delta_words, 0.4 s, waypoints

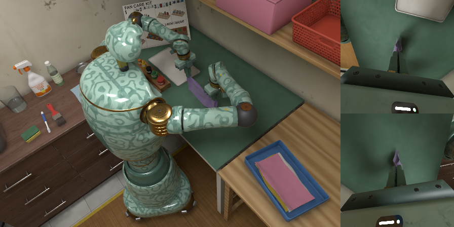R 70 1089 917, -8 99 11, -82 0 -57, 2. L -55 1090 1100, 8 99 -12, 83 0 57, 2. Base. Camera 1237, -11 79 61, 99 14 0

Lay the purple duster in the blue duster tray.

R right 20 up 56 near 17 tipaway 1 cw 4 close 2 L right 33 up 56 near 10 cw 4 close 1 B500500500
